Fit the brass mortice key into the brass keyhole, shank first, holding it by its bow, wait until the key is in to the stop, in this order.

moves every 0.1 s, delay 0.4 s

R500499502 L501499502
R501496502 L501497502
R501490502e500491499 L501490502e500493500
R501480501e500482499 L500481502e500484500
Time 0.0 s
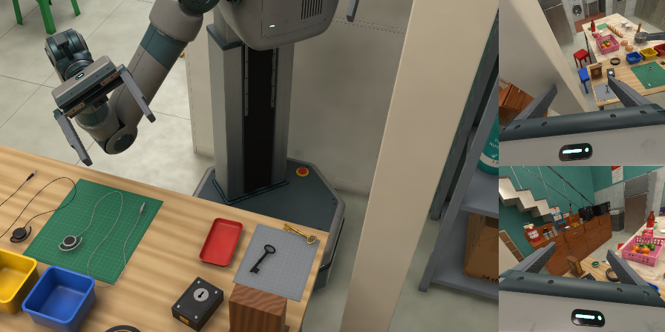C546 R443682443551514415418539458128e414752529 L564646485472553420409511539128e649662527

R500471501e499473498 L500471502e500474500
R500465502e497468496 L500466502e500469500
R500466502e498469497 L500466502e500469500
R501467502e498469498 L501467501e500470500
R501470501e500472500 L501470501e500473500
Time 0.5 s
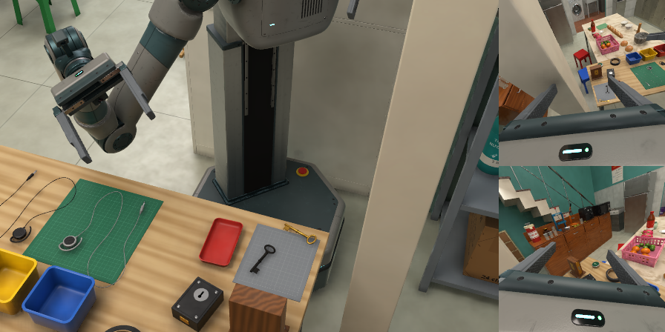C546 R443679443551514415418539458128e414749529 L564644485472553420409511539128e649660527

R501474501e503474502 L501474502e501476501
R500481502e506481504 L500481502e501483501
L500490502
R500495502
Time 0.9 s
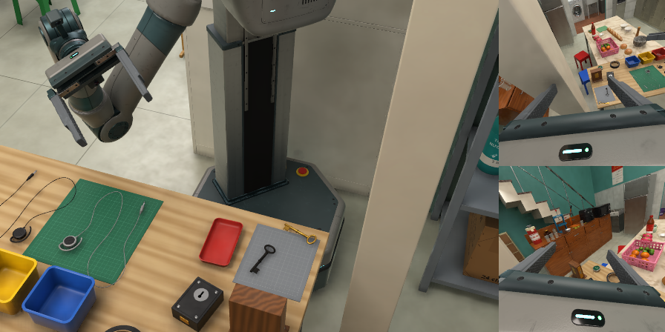C546 R443669444551514415418539458128e413739528 L564633485472553420409511539128e649649526

hold
hold
R505509492505501496482
R510521483511501492462
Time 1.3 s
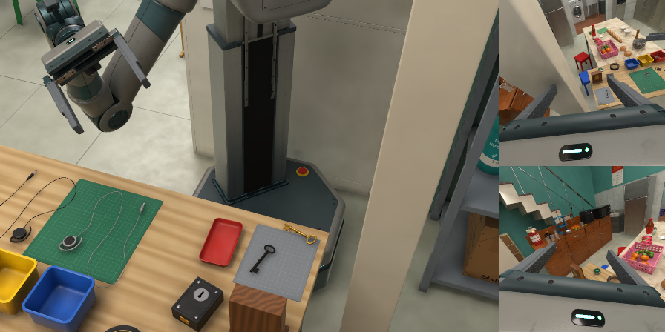C546 R443662444551514415418539458128e414732529 L564626485472553420409511539128e649642527

R518536473518502488500
R525546468523503485480
R535552470526505483500
R544554474528506482476 L501499502
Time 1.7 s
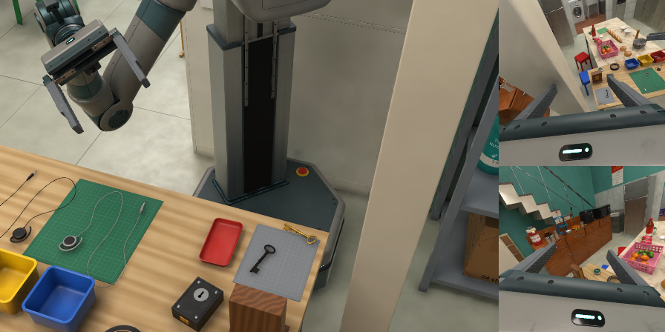C546 R443662443551515415418540458117e414732529 L564626484472553420409511539128e649642527

R550554478529508482500e538513483
R552554481529509482500
R554552483528510483500
R556552485528511484500
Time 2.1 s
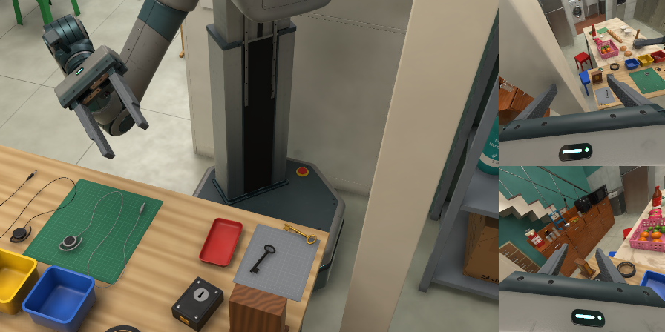C546 R450676433552526418425560472070e419734526 L564626484472553420409511539128e649642527

R558551489528512485500
R559550493528512485500
R560548498528514486500e549508491
R562546502528515486500e535505494
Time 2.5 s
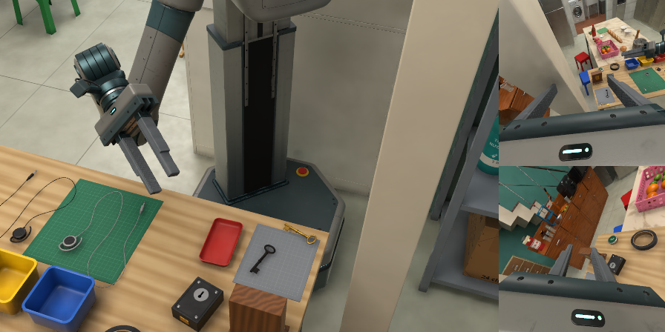C546 R466694425551541424439579501046e432738522 L564626485472553420409511539128e649642527

R563544508529517487500e515501495
R562543514529518487500e502498494
R560541523530520488500e496496492
R559539532531522488500e496495490
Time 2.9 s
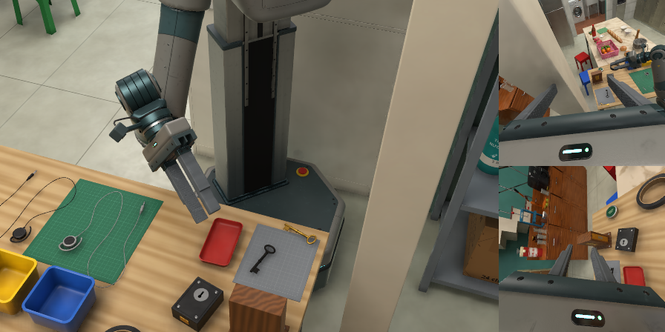C546 R485711422550555433456583535046e450742518 L564626484472553420409511539128e649642527

R557536541532524489500e500495487
R554533547533526489500e505495485
R550532547533528491500e513495484
R547532543533530492500e522496485
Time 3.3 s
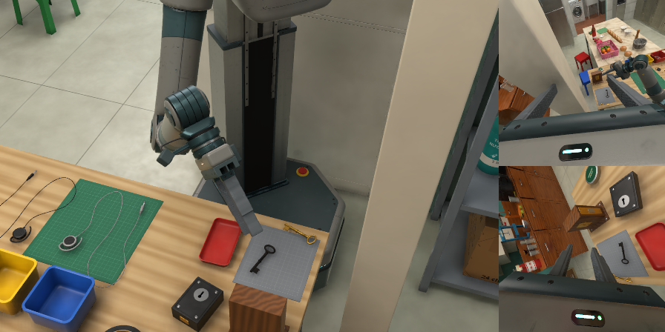C546 R503724424547567442475573563046e454742516 L564626485472553420409511539128e649642527

R545533534531530494500e538500491
R541533525528528496500
R531535518523523498500
R519537514518518499500
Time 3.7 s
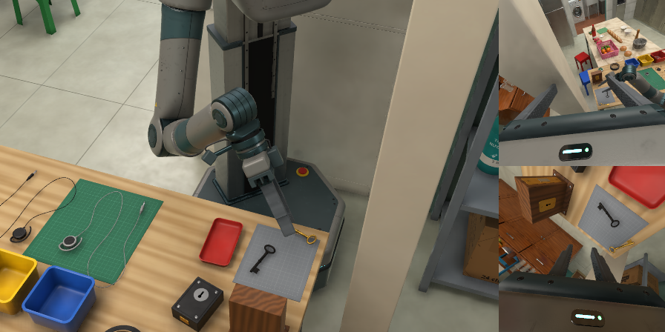C546 R524738438541581458508543590046e455741513 L564626485472553420409511539128e649642527

R508537512512513499500
R501533510508510499500
R498522507
R499510504502503500500
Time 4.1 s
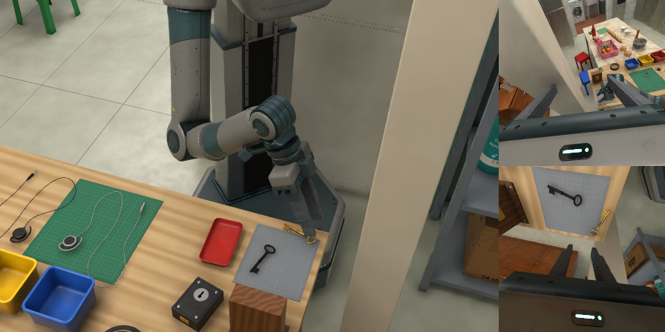C546 R536748447535589472537514592046e468742512 L564626485472553420409511539128e649642527

R499503502
hold
hold
hold
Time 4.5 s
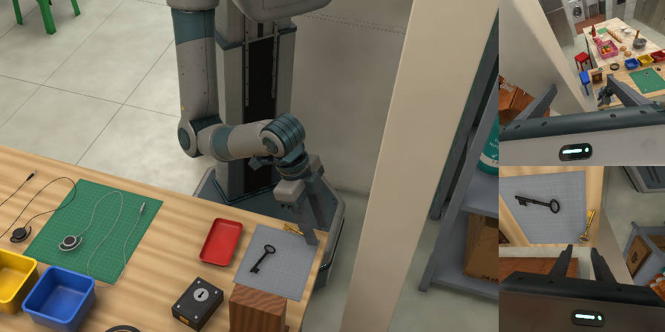C546 R540759450532592480551501586046e472744518 L564626485472553420409511539128e649642527

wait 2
R500498501
hold
R499498501
R499498501
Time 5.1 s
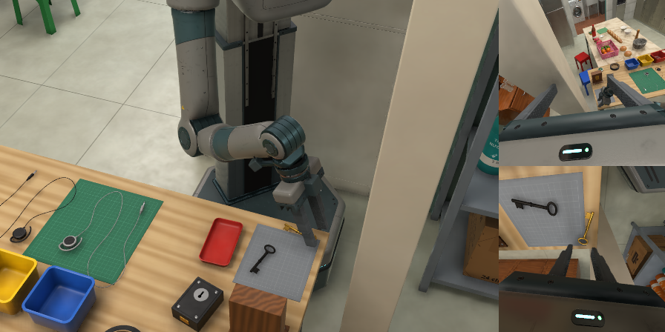C546 R539761451532593481552500585046e472745519 L564626485472553420409511539128e649642527

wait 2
R500499501500500500494
R499501501
R499504502
R498506502
R497506502
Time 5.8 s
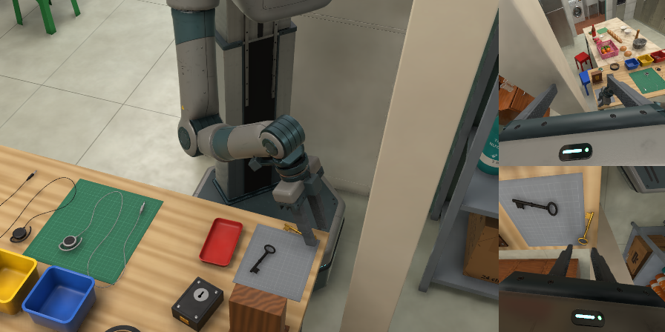C546 R539761451532593481552500585046e472745518 L564626485472553420409511539128e649642527

R498506502
R499507501
R499507501
R499507501
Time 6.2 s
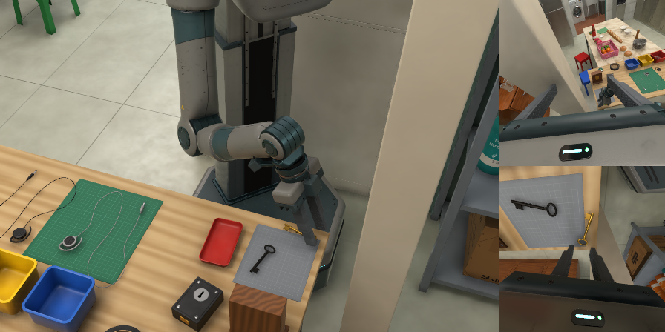C546 R539762451532593481552500585040e471745519 L564626485472553420409511539128e649642527

R499507501
R500507501
R500507501
R500499501
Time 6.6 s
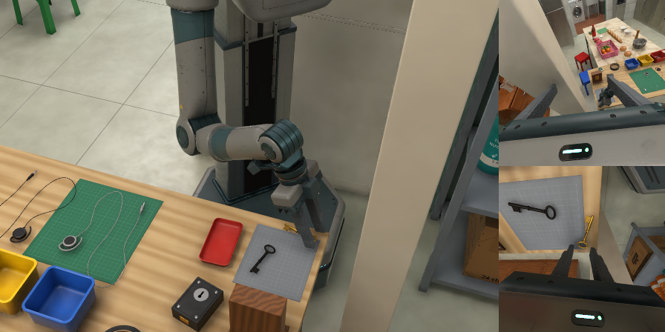C546 R539764451532593481552500585040e470745520 L564626485472553420409511539128e649642527

hold
hold
hold
hold
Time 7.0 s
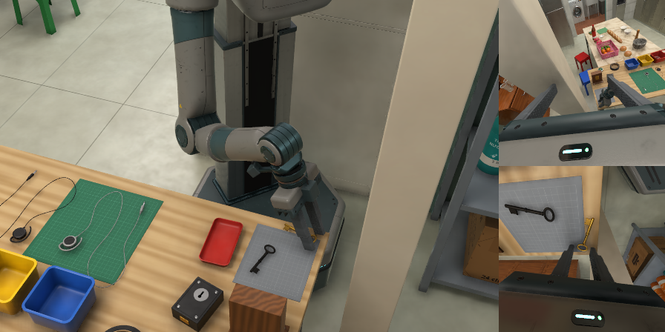C546 R538766451532593480552500585040e470746522 L564626485472553420409511539128e649642527

hold
R500499501500500500460
hold
hold
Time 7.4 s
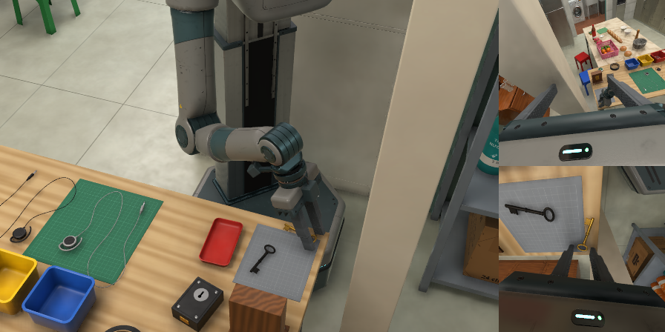C546 R538766451532593481552500585040e470746521 L564626485472553420409511539128e649642527

R500500501
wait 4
R497488496500494499500
R494477491500488499500
R489466481500476499500e478479450
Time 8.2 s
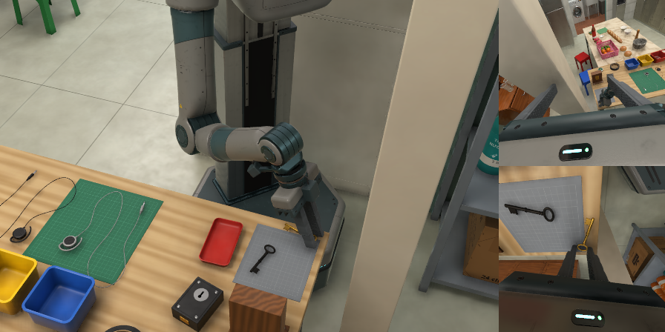C546 R539766452532593481552500585026e470746521 L564626485472553420409511539128e649642527

R484463474500466500500e458464429
R479461467500458500500e442447414
R476460464501454500500e439433411
R474459463501453499500e445423415
R473458463501452499500e456417423
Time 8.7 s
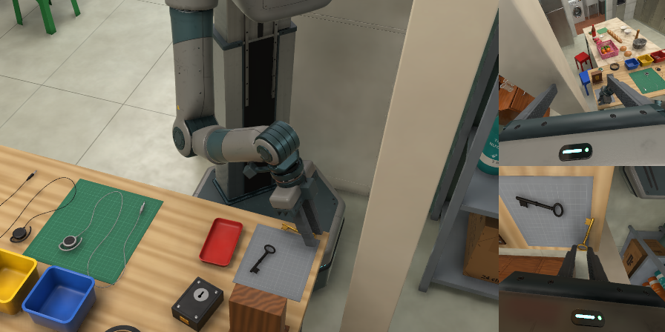C546 R537761449534593484542500591026e468743515 L564626485472553420409511539128e649642527

R472458463501452499500e469415431
R472457462501452499500e483414439
R472458461500453499500e496416446
R472460461500454499500e507419453
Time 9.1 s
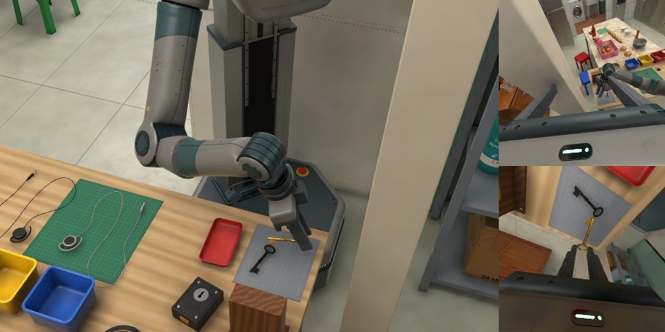C546 R531749438537593502494500600026e450724487 L564626484472553420409511539128e649642527

R472467462499456499500e515427461
R473476463499459500500e523435468
R475485465499464500500e527444475
R477493468499468500500e531454480
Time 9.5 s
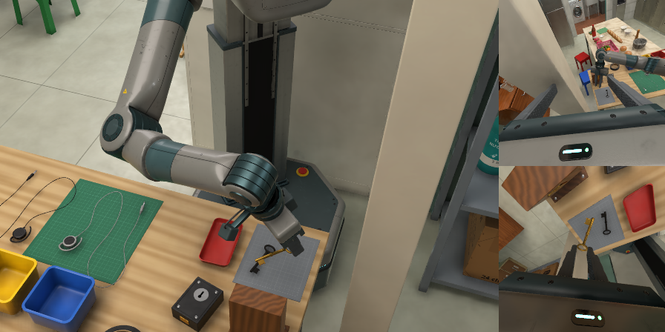C546 R522736425530593523442499582026e442697466 L564626485472553420409511539128e649642527

R481500472499474500500e531468487
R484504478498479500500
R490504487498487500500
R495502494499493501500
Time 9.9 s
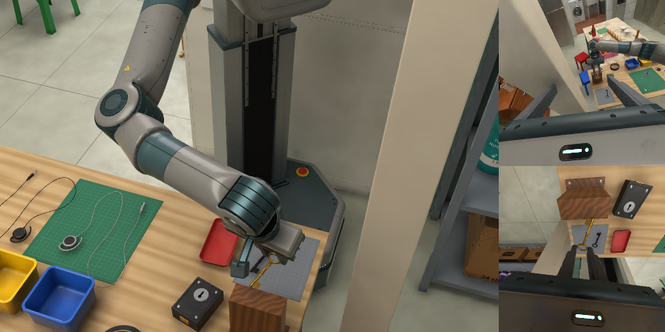C546 R514728414519592534414499550026e447675455 L564626484472553420409511539128e649641526

R499500499
hold
hold
hold
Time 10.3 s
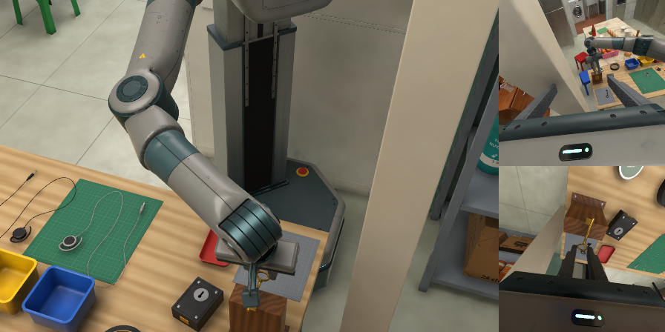C546 R508729404509592538402500522026e455666451 L564626484472553420409511539128e649641526

hold
hold
R501499503
hold
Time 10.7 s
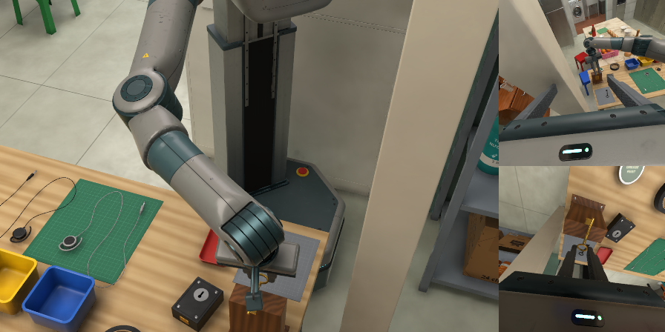C546 R507729404507592537402499520026e456666451 L564626485472553420409511539128e649641526

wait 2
R500504502
R500508503500499500500
R500510503
R500508503499499500518
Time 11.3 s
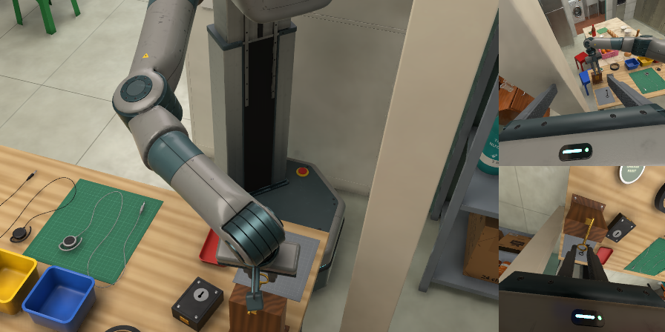C546 R507729404507592537402499520026e456666451 L564626485472553420409511539128e649641526

hold
hold
hold
R500499501499500500500
